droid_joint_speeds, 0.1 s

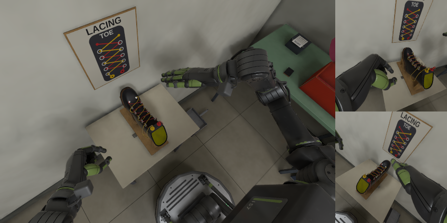R joints 73 35 -39 115 69 -100 53, 460 -103 326, -7 25 -97, 97 25 -1, 28, tips 56 104 74, 27 140 101, 4 153 102, -18 145 98, -40 123 85. L joints 94 76 -88 118 92 -43 57, 470 204 265, -1 -64 -77, -100 0 0, 5, tips 16 -32 124, 16 -62 125, 6 -43 74, -10 -41 66, -22 -39 59. Torso joints 232. Base. Camera 314 154 800, 27 -34 -90, -62 -78 11

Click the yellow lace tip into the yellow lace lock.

done
